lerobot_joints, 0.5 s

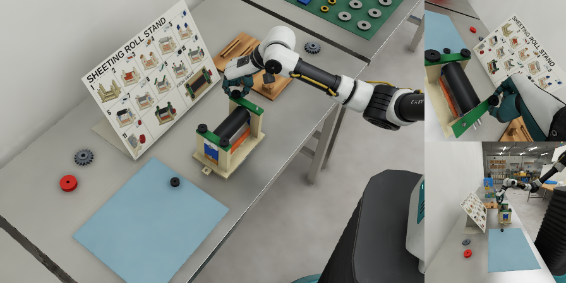R joints 17 32 92 38 -72 -9, 519 -403 149, -1 1 -100, 99 17 -1, 9, tips 14 31 124, 15 66 125, 7 43 67, -10 40 60, -21 39 54. Torso joints 451. Base. Camera 300 501 1233, 18 -54 -82, -95 -31 0
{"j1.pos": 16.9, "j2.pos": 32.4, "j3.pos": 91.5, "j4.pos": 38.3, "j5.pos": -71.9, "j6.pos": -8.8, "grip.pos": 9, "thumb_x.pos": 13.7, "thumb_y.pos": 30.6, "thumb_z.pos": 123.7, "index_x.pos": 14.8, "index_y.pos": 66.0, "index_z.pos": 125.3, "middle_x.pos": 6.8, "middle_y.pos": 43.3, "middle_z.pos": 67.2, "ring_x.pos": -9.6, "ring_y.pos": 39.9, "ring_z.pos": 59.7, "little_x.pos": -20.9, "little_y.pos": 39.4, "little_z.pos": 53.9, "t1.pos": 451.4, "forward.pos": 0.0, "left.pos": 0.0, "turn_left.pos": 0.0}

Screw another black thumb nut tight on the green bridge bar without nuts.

{"j1.pos": 21.7, "j2.pos": 13.7, "j3.pos": 86.1, "j4.pos": -15.1, "j5.pos": -83.8, "j6.pos": 48.9, "grip.pos": 0, "thumb_x.pos": 17.4, "thumb_y.pos": 41.1, "thumb_z.pos": 120.7, "index_x.pos": 16.7, "index_y.pos": 52.3, "index_z.pos": 121.3, "middle_x.pos": 6.8, "middle_y.pos": 44.3, "middle_z.pos": 63.3, "ring_x.pos": -10.1, "ring_y.pos": 41.3, "ring_z.pos": 57.0, "little_x.pos": -21.0, "little_y.pos": 40.3, "little_z.pos": 51.6, "t1.pos": 451.4, "forward.pos": 0.2, "left.pos": 0.1, "turn_left.pos": 0.0}
